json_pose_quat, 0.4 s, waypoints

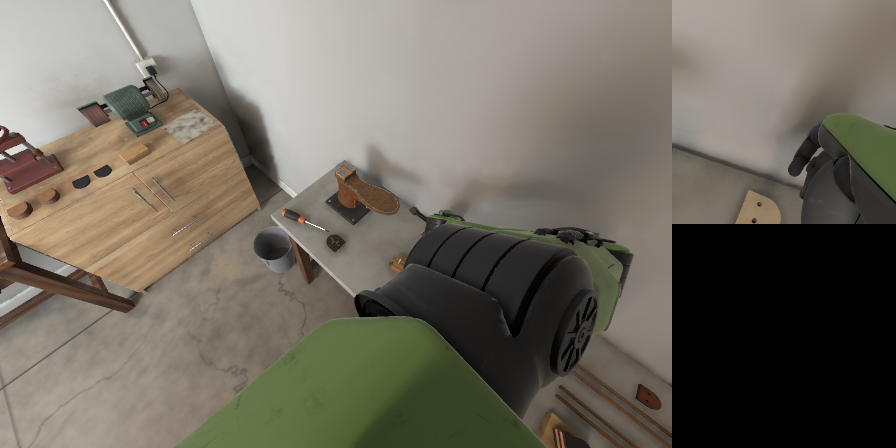R 226 -578 92, 19 -10 -98, -7 -99 9, 37, tips 15 11 113, 15 83 114, 6 43 74, -10 40 66. Base. Camera 103 -43 828, 40 -33 -85, -63 -78 0
{"arm": {"position": [0.226, -0.578, 0.092], "rotation": [0.046, 0.994, -0.029, 0.095], "gripper": 0.037, "thumb": [0.015, 0.011, 0.113], "index": [0.015, 0.083, 0.114], "middle": [0.006, 0.043, 0.074], "ring": [-0.010, 0.040, 0.066]}, "base": [0.000, 0.000, 0.000]}

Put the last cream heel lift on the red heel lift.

{"arm": {"position": [0.203, -0.600, 0.075], "rotation": [0.016, 0.994, 0.001, 0.112], "gripper": 0.038, "thumb": [0.014, 0.011, 0.114], "index": [0.015, 0.082, 0.115], "middle": [0.006, 0.044, 0.073]}}
